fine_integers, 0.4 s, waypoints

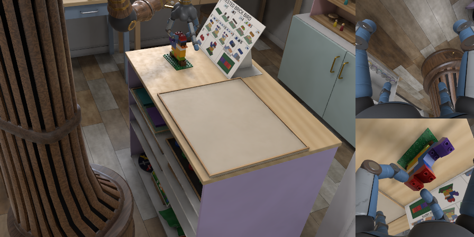R 704 -201 930, 0 1 -100, 82 -58 -1, 42, tips 0 -31 163, 145 0 158, 0 31 163, -142 0 161. L 429 493 640, 0 0 -100, 85 -53 0, 195, tips 0 110 179, 110 0 179, 0 -110 179, -110 0 179. Base. Camera -848 -930 1787, 71 33 -62, 46 -89 5
70361,-20101,92997,-27827,-14374,-115,4179,0,-3071,16296,14523,-23,15803,33,3068,16253,-14229,-2,16090,42879,49325,64006,-27485,-15215,13,19540,0,10970,17885,10983,0,17879,-1,-10982,17880,-10980,0,17880,0,0,0

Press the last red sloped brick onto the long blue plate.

70287,-20067,94640,-27832,-14377,-121,4191,0,-3027,16232,14498,-25,15770,32,3094,16263,-14606,-2,15731,42903,49324,63977,-27476,-15210,2,19540,0,10970,17885,10983,0,17879,-1,-10982,17880,-10984,0,17878,5,8,3
